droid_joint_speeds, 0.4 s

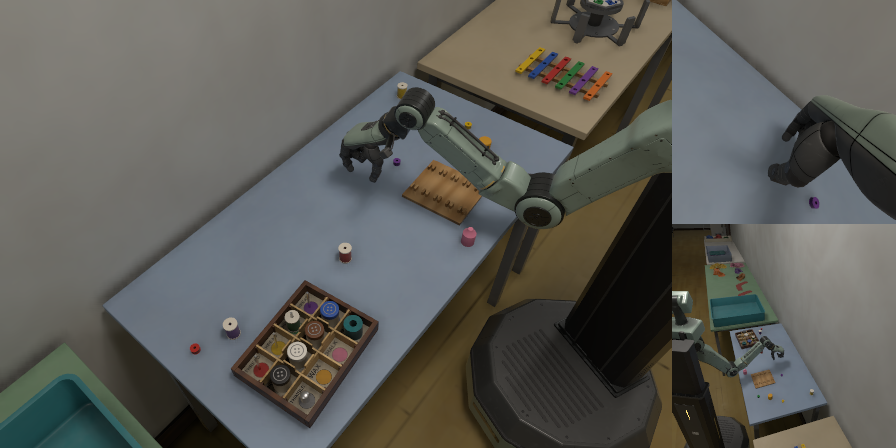R joints 51 25 98 -5 -87 7, 482 -493 82, 0 1 -100, 51 -86 -1, 30, tips 19 22 149, 19 90 150, 8 53 90, -13 48 80. Torso joints 615. Base. Camera 916 355 1025, -25 -59 -77, -90 43 -4

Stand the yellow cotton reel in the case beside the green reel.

[0.37, 0.10, -0.18, 0.05, 0.08, -0.09, 0.74, 0.000, 0.000, 0.000, 0.000, 0.000, 0.000, 0.000, 0.000, 0.000, 0.000, 0.000, 0.000, 0.000, 0.000, 0.000, 0.000]
